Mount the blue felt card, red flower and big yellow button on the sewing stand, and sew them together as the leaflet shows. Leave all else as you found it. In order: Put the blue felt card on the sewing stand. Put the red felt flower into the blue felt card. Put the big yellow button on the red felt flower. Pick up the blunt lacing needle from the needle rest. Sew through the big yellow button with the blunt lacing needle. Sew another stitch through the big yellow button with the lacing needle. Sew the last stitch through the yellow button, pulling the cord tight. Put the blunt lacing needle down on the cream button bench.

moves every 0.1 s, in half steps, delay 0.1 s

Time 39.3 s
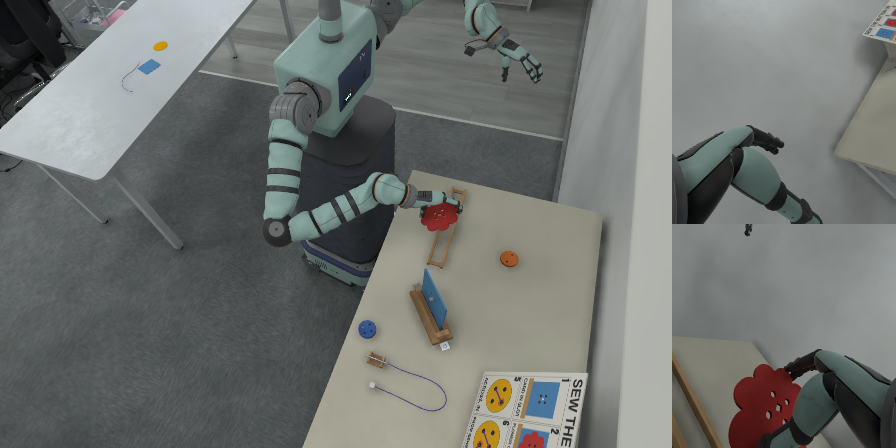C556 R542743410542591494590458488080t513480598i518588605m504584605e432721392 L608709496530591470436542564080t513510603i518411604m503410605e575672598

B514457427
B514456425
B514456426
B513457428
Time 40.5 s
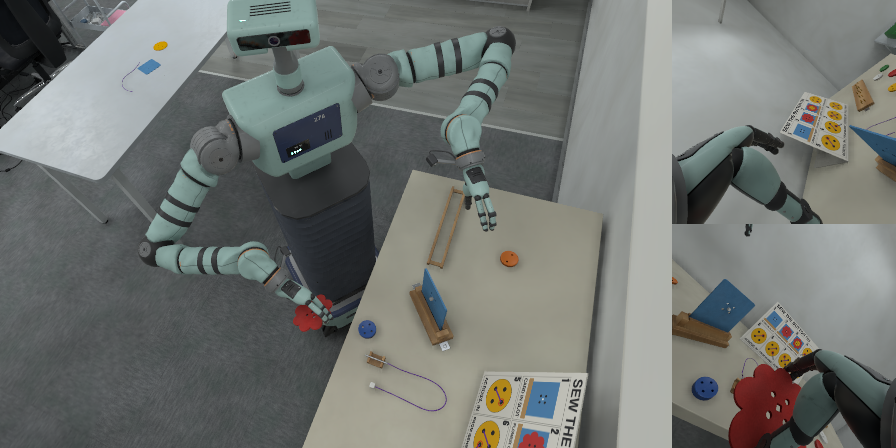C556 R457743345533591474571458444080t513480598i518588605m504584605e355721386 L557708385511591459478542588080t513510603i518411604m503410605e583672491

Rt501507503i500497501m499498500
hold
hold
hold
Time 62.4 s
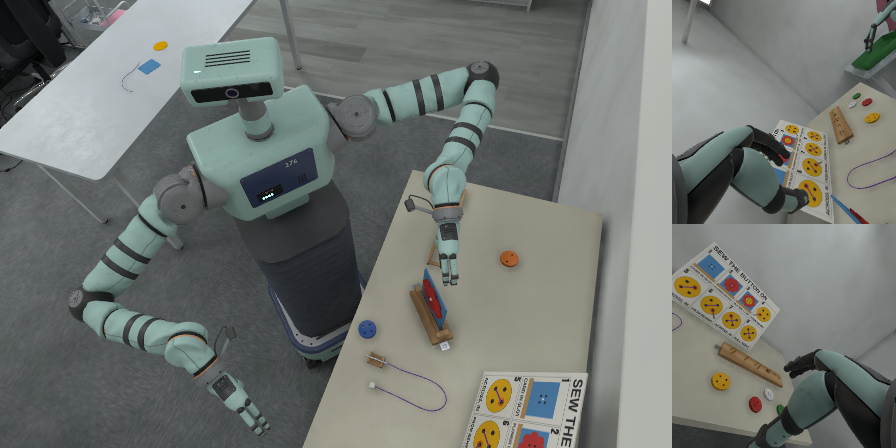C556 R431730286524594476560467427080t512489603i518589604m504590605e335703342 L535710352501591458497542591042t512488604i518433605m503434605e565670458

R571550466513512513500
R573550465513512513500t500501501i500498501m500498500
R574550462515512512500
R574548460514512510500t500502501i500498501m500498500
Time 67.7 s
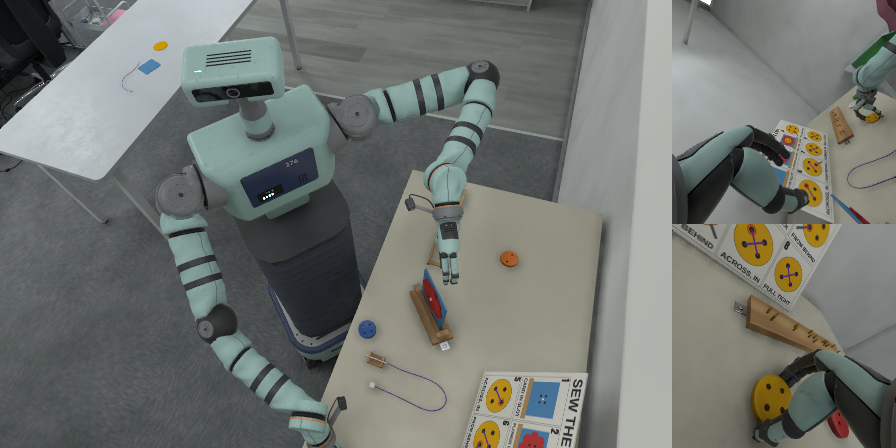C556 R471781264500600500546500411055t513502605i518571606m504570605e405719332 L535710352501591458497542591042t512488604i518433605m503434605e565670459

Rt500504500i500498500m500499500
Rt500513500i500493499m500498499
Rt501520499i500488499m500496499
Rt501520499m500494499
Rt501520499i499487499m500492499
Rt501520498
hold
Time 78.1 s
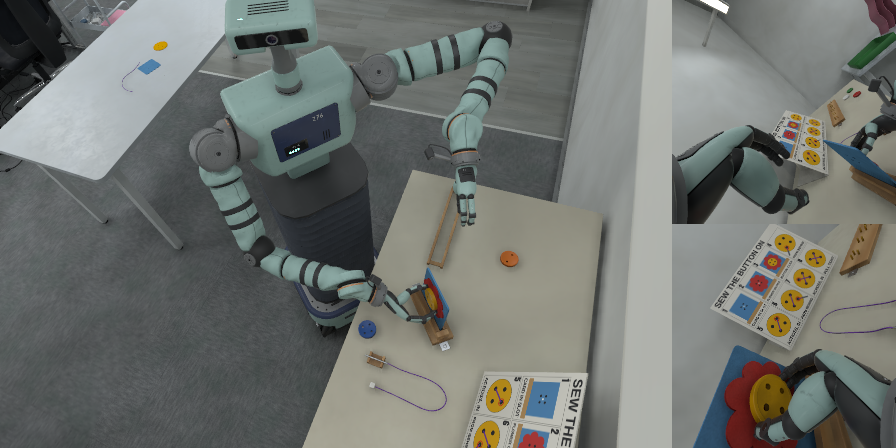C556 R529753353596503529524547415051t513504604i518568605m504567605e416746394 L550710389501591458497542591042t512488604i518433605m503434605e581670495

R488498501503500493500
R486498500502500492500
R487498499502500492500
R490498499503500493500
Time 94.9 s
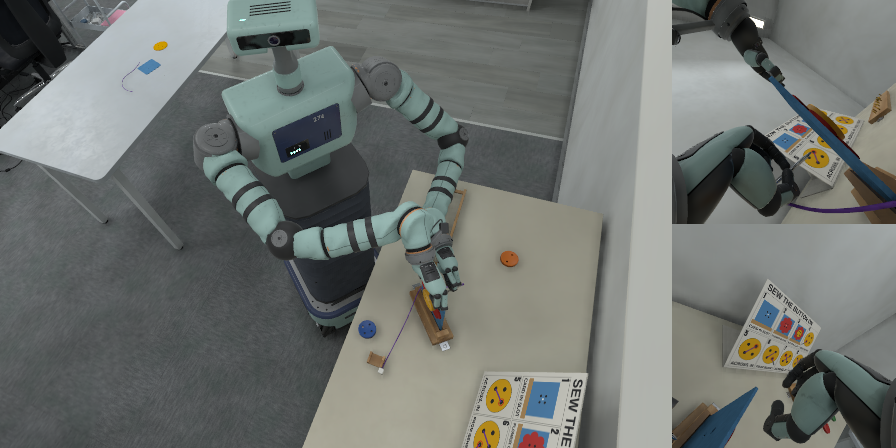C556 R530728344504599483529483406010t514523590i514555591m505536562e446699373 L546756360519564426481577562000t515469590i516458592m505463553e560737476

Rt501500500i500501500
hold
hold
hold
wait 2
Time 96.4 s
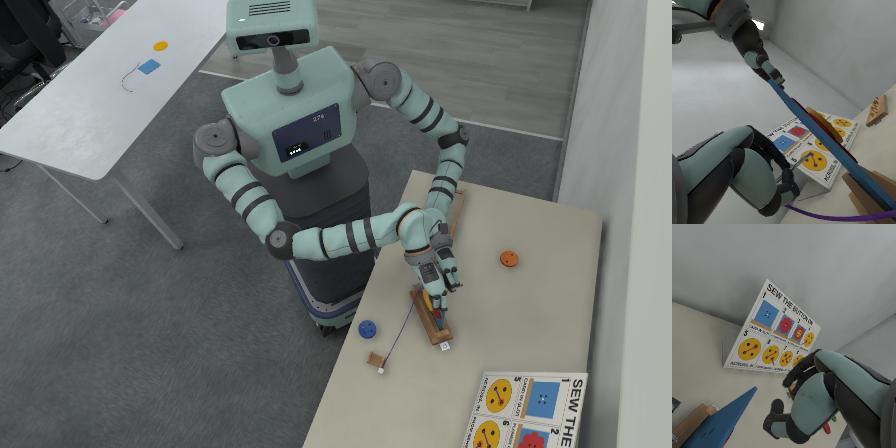C556 R530728343505598483529483406010t515523590i515556591m505536563e446700373 L545755359514564425483576562000t515469590i516458592m505463553e560736476

L487492499497526507500
L487494499499520506500
L492496498499510503500
L492496498
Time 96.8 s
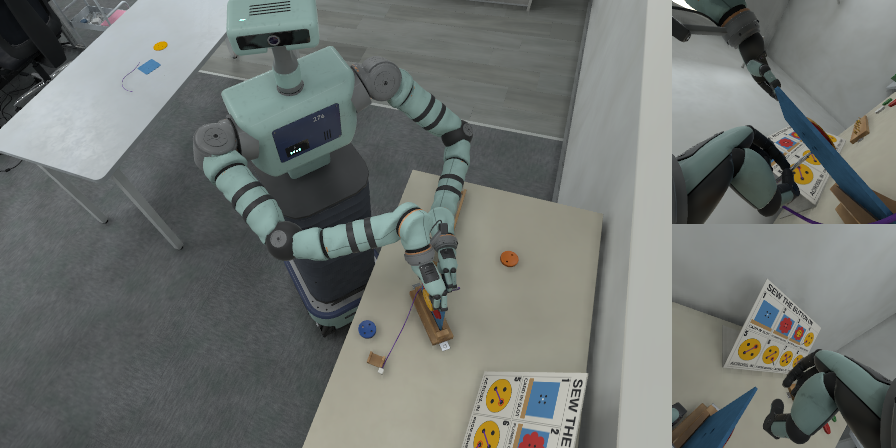C556 R530728343505598483529483406010t515523590i515556591m505536563e446700373 L542755359499564423490577564000t515469590i516458592m505463553e563734477

hold
L492496498
L489496498
L487496499
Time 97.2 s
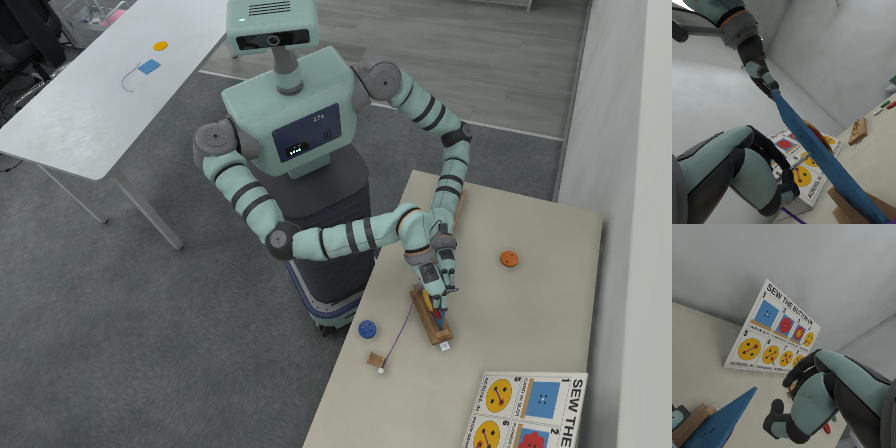C556 R530728343505598483529483406010t515523590i515556591m505536563e446700373 L541755358499564423490577563000t515469590i516458592m505463553e562734476

L486496497
L486496497e499496488
L483498497
L483498497
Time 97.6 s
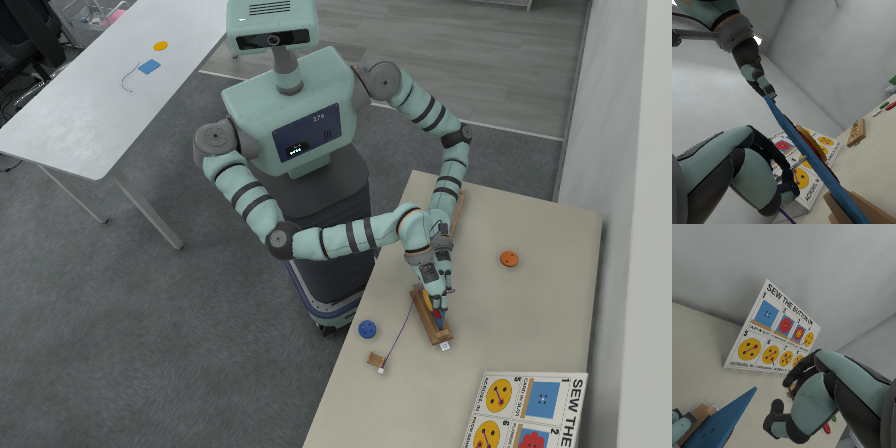C556 R530728343505598483529483406010t515523590i515556591m505536563e446699373 L538755357499564423490577563000t515469590i516458592m505463553e562734475

L483498497
L483496497
L484496498
L487496499
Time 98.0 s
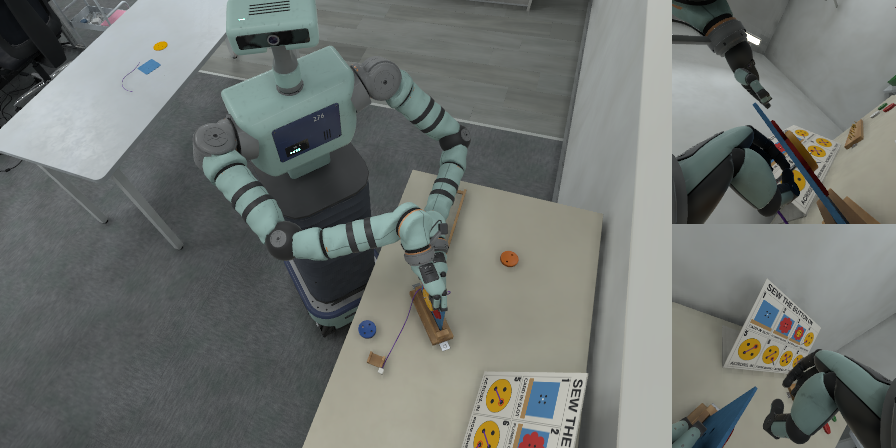C556 R530728343505598483529483406010t515523590i515556591m505536563e446699373 L535755357499564423490577563000t515469590i516458592m505463553e561735473

hold
hold
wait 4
Lt501497499i501503498
Lt500499500i500501500
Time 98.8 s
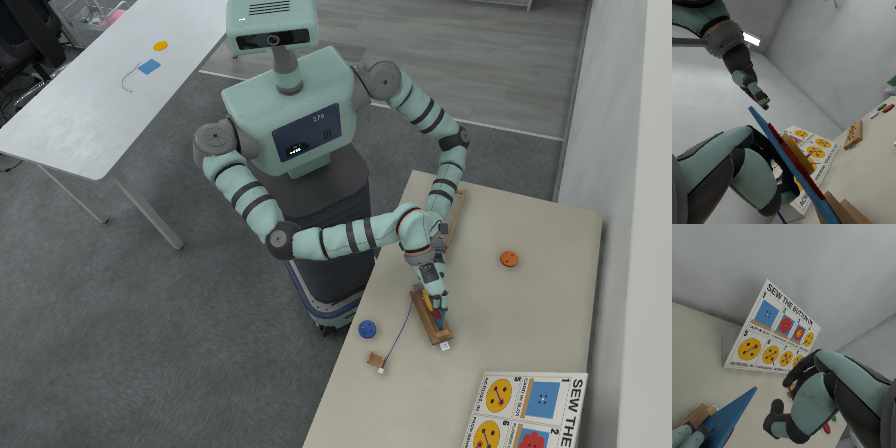C556 R530728343505598483529483406010t515523590i515556591m505536563e446699373 L534755356499564423490577563000t515469590i516458592m505463553e560735473

Lt500501500i500499500
Lt500502500
Lt500503500i500498500
Lt500503500i499497500
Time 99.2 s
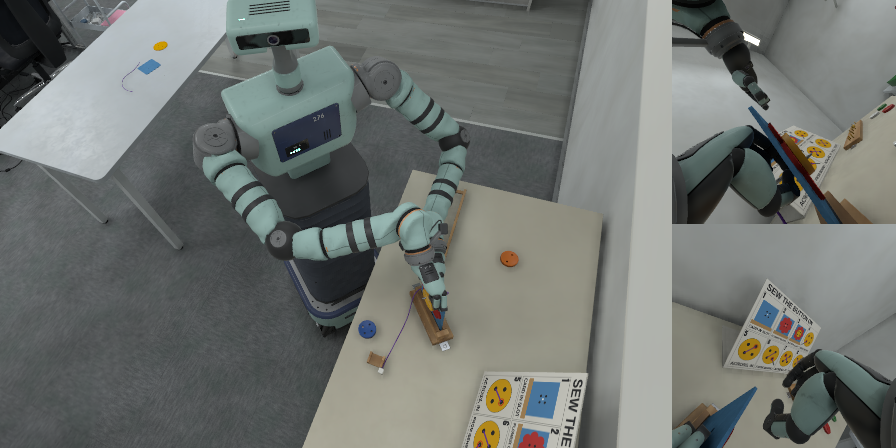C556 R530728343505598483529483406010t515523590i515556591m505536563e446699373 L534755356499564423490577563000t515470590i516457592m505463553e560735473

Lt500506500i499491500m500500502
Lt500506500i499490500m500500505
Lt500504500m500501506
Lt499500500m500501506
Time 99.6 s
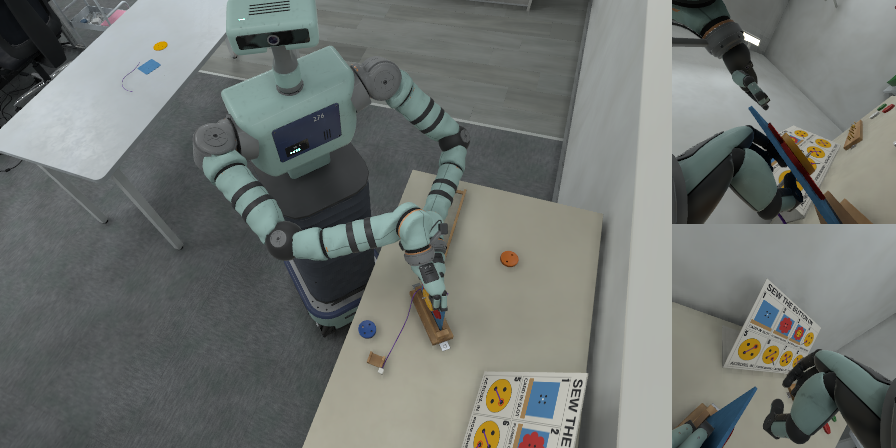C556 R530728343505598483529483406010t515523590i515556591m505536563e446699373 L534755356499564423490577563007t515476590i515449592m505463555e560735473

R490496499500496500500 L501496502t500499500m500500505
R462496490500484500500 L517496508
R434498481500472500500e417512452 L532496512
R427504477503468501500 L538496513
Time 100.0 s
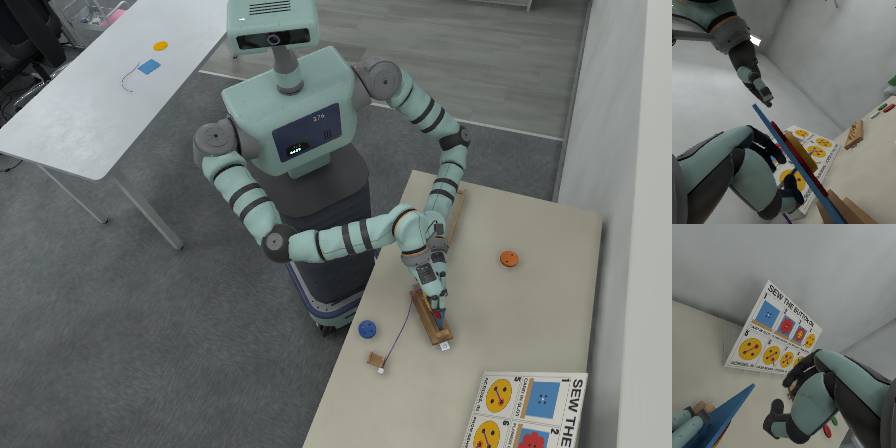C556 R527728342506598483534483408010t515523590i515556591m505536563e441701370 L536755357499564423490577563009t514476590i515445592m505463562e561735474

R431514472503466501500 L537496509499500503500
R440526468501466502500 L529496493497494509500
R450538466501466502500 L517496479497490514500e487510480
R457550461503466501500 L494496480498494511500e489506476
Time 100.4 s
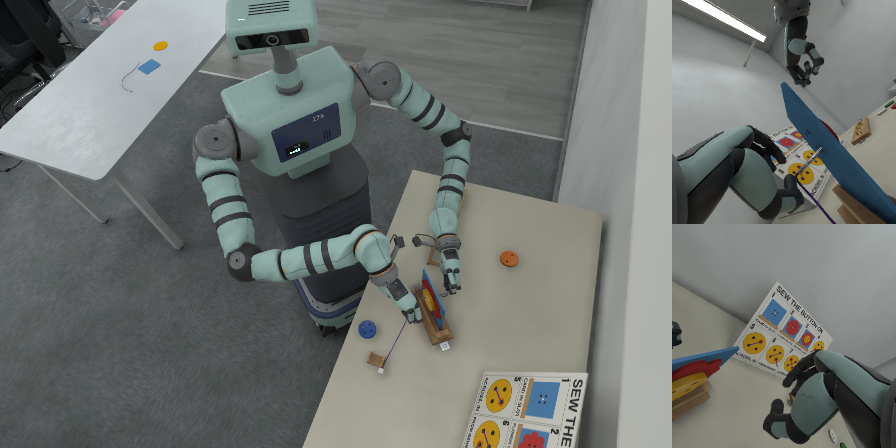C556 R513732336509599486556483419010t515523590i515556591m505536563e421704362 L544755358498563422486577563009t515476590i515445592m505463562e562735477

R460556459503466501500i500501500 L475496488
R463558460503466501500 L468494492
R464558461503466501500t500499500 L469492494
R464558461500468500500 L472492495
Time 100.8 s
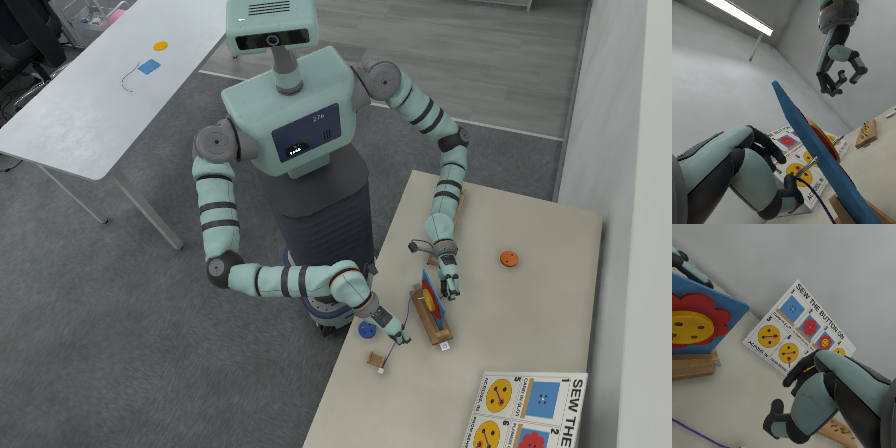C556 R504745327511599490576485436011t515523590i515556591m505536563e409708361 L541755354497562422481577561009t514476590i515445592m505463562e559736473

R464558461500468500500 L474492493
R469558465500472500500 L473490492
R477556472500478500500 L477492494
R484554484500486500500 L486494497
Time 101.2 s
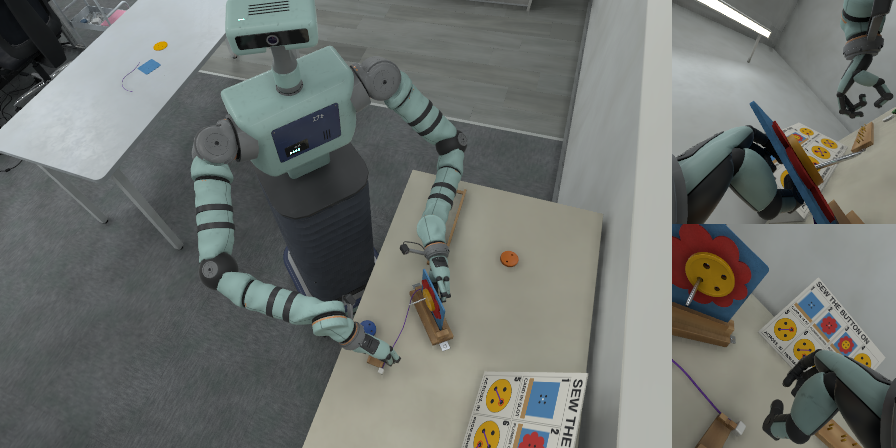C556 R497758319512599494589486456012t515522590i515557591m505536563e405710362 L535753352497562422481577561009t515476590i515445592m505463562e558737470

R491552494500492500500 L494496502500500500500
R494552499 L494496502
R496546501
R497526502 Lt502500501
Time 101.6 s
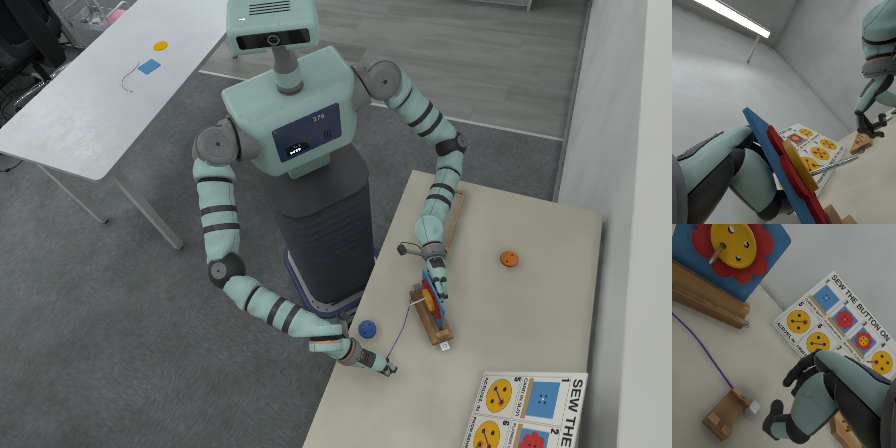C556 R496771316513599495592486462012t515522590i515557591m505536563e407716364 L534753352497562422481576562009t513476590i515445592m505463562e557737469

R498508504
Lt503500501
Li499500499
hold
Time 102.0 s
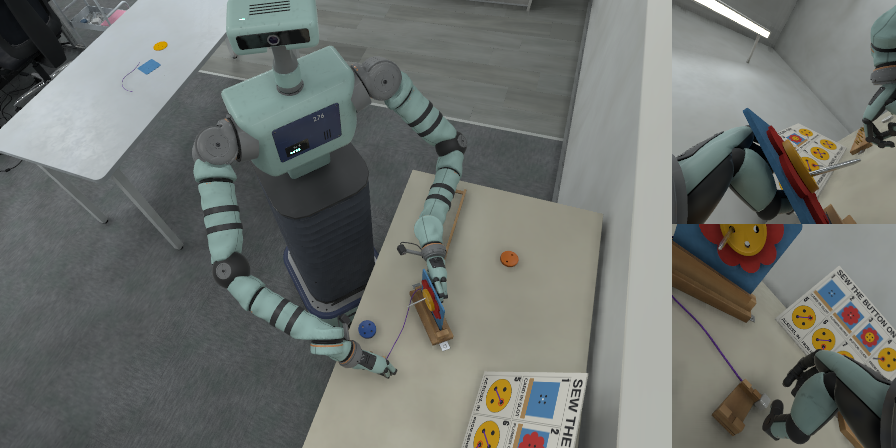C556 R496775316513599495592486462012t515522590i515557591m505536563e409718365 L534753352497562422481576562009t513476590i515445592m505463562e557737469

Lt504500500
hold
hold
hold
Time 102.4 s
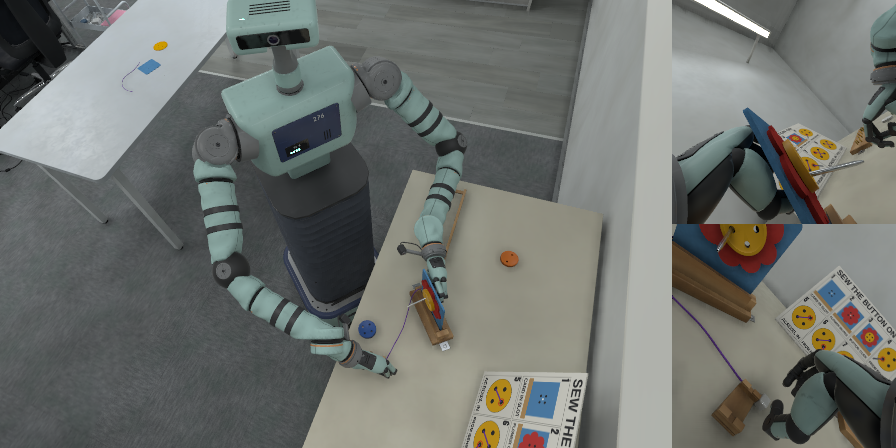C556 R496775316513599495592486462012t515522590i515557591m505536563e409718365 L534753352497562422481576562009t513476590i515445591m505463562e557737469

R496514501 Lt504500501
R497530499
R498528501 Lt505500501i500500501
R498520501
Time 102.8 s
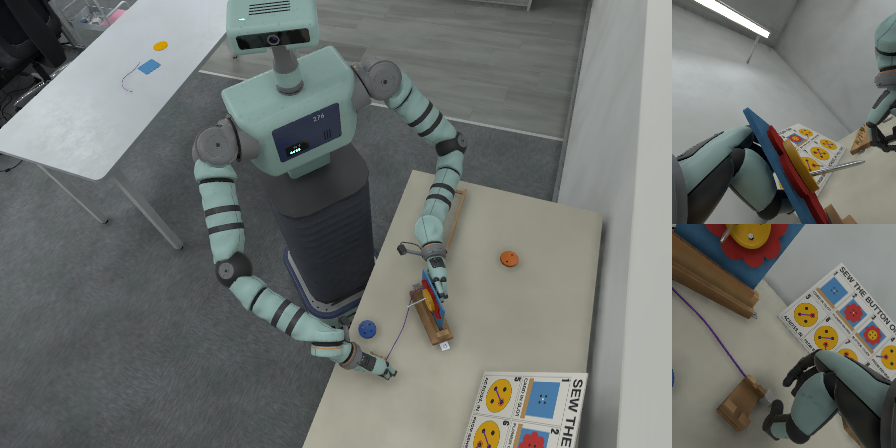C556 R496779316513599495592486462012t515522590i515557591m505536563e410719367 L534753352497562422481576562009t513476591i515445591m505463562e557737469

R500514500
R503508498
R508502494 Lt505500500
R514498493
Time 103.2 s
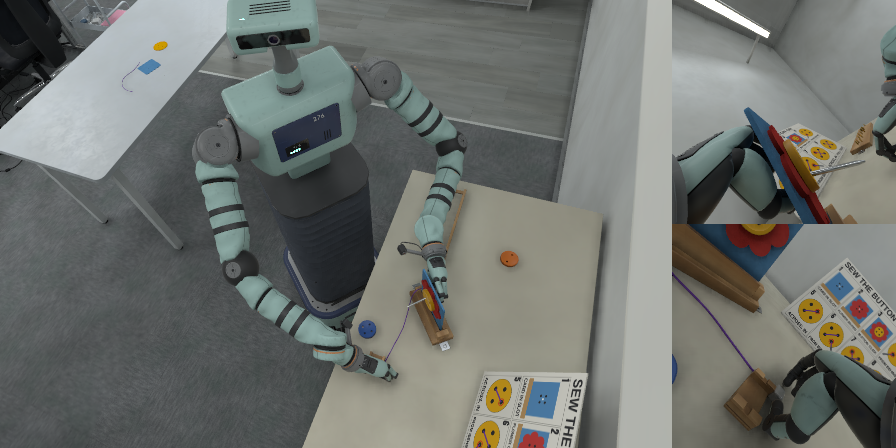C556 R496783316513599495592486462012t515522590i515557591m505536563e414721368 L534753352497562422481576562009t514476591i515445592m505463562e558737469

R514496493
R514494493
R514494493
R511492495
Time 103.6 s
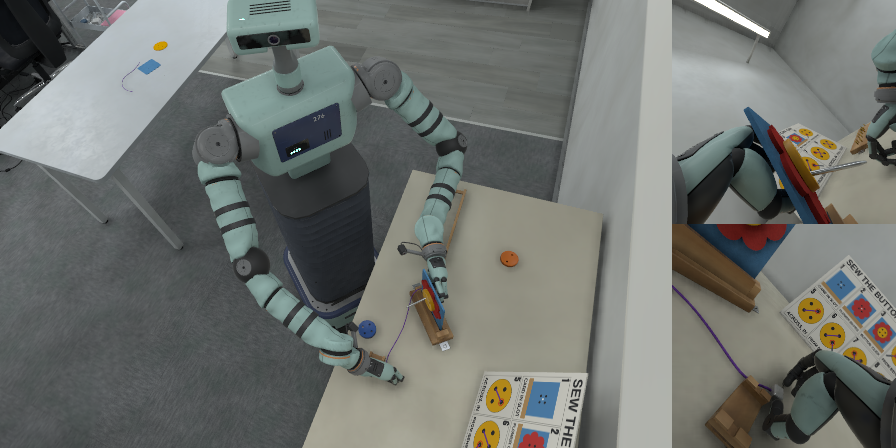C556 R500783314513599495592486462012t515522590i515557591m505536563e421720369 L534753352497562422481576562009t514476591i515445592m505463562e558737469

R503480498 L493496500
R497464502
R492458506
R491462504
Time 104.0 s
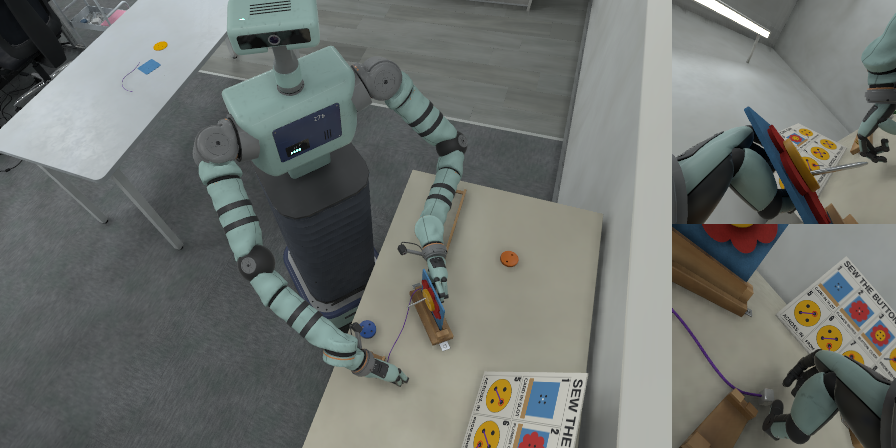C556 R503779313513599495592486462012t515522590i515557591m505536563e423718369 L534753352497562422481576562009t515476590i515445592m505463562e558737469

R492474503 Lt505499500
R495486503
hold
hold
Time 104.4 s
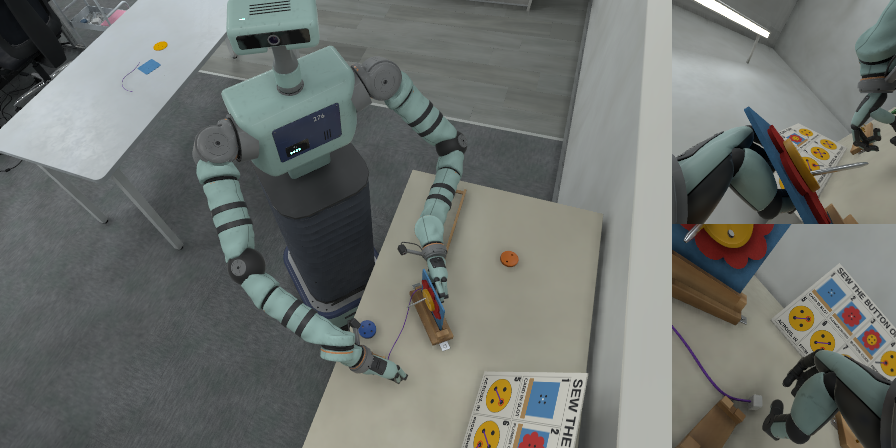C556 R502774313513599495592486462012t515522590i515557591m505536563e418716367 L534753352497562422481577562009t515476591i515445592m505463562e558737469

hold
hold
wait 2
R495476511491490508500e492482488 L516494506
R493454519484480516500 L537490511503500501500
